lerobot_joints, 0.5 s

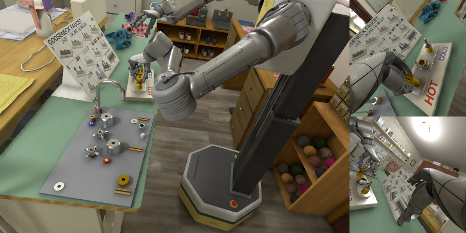R joints 58 66 -86 87 20 31 52, 698 -210 1031, 27 55 -79, 35 70 62, 104, tips 9 -10 133, 25 112 135, 6 113 135, -11 113 131. L joints 46 49 -69 123 25 -70 68, 580 113 939, 0 0 -100, -95 33 0, 29, tips 15 -28 134, 26 -73 136, 7 -73 135, -11 -46 60. Torso joints 813. Base. Camera 266 935 1479, 11 -75 -66, -96 -25 12
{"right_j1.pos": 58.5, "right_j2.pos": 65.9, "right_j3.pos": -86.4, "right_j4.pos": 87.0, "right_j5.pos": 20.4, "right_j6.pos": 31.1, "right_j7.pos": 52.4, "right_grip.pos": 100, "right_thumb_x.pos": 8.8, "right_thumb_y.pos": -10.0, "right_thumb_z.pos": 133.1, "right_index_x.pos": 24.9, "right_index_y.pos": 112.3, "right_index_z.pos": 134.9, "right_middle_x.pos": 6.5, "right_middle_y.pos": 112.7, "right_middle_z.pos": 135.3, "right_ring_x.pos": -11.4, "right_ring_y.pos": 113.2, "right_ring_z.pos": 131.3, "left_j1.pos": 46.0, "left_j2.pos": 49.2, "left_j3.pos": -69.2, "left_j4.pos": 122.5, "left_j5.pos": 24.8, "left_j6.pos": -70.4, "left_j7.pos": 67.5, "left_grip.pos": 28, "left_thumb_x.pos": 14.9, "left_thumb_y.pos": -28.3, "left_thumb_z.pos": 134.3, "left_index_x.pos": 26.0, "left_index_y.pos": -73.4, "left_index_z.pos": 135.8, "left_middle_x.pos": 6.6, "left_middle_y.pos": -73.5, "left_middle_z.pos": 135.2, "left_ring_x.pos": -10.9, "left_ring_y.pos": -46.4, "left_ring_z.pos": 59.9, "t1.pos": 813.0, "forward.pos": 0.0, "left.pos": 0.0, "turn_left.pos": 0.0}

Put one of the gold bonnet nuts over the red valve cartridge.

{"right_j1.pos": 58.5, "right_j2.pos": 65.9, "right_j3.pos": -86.4, "right_j4.pos": 87.0, "right_j5.pos": 20.4, "right_j6.pos": 31.1, "right_j7.pos": 52.4, "right_grip.pos": 100, "right_thumb_x.pos": 8.8, "right_thumb_y.pos": -9.9, "right_thumb_z.pos": 133.1, "right_index_x.pos": 24.9, "right_index_y.pos": 112.2, "right_index_z.pos": 134.9, "right_middle_x.pos": 6.5, "right_middle_y.pos": 112.7, "right_middle_z.pos": 135.4, "right_ring_x.pos": -11.4, "right_ring_y.pos": 113.0, "right_ring_z.pos": 131.4, "left_j1.pos": 44.7, "left_j2.pos": 48.6, "left_j3.pos": -69.6, "left_j4.pos": 121.2, "left_j5.pos": 23.2, "left_j6.pos": -69.2, "left_j7.pos": 67.3, "left_grip.pos": 13, "left_thumb_x.pos": 12.9, "left_thumb_y.pos": -46.3, "left_thumb_z.pos": 129.3, "left_index_x.pos": 24.1, "left_index_y.pos": -62.9, "left_index_z.pos": 132.6, "left_middle_x.pos": 6.0, "left_middle_y.pos": -66.4, "left_middle_z.pos": 132.2, "left_ring_x.pos": -10.9, "left_ring_y.pos": -46.1, "left_ring_z.pos": 60.4, "t1.pos": 813.0, "forward.pos": -0.1, "left.pos": 0.1, "turn_left.pos": 0.0}
